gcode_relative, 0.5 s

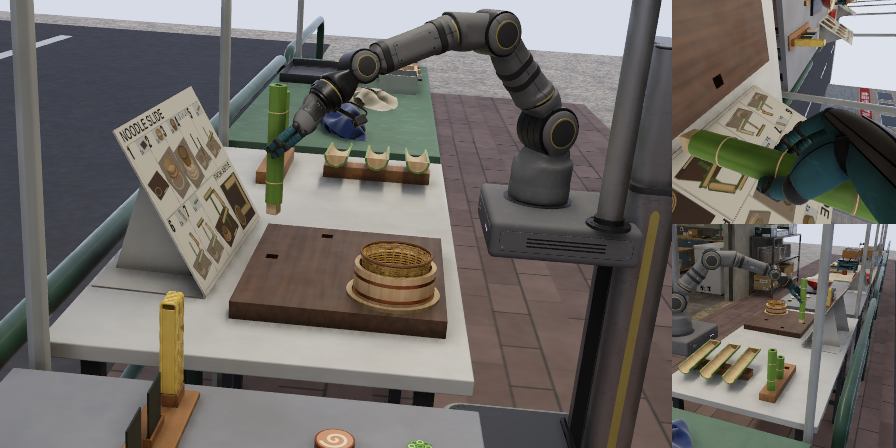R 597 340 194, 69 -11 -72, 13 99 -2, 26, tips 14 19 105, 17 58 105, 3 57 105. Base. Camera 399 1877 582, 5 -95 -32, -100 -7 6

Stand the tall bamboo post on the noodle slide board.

G91 G1 X-13.2 Y88.3 Z-21.1 A0.0 B0.3 C13.7 S11.6
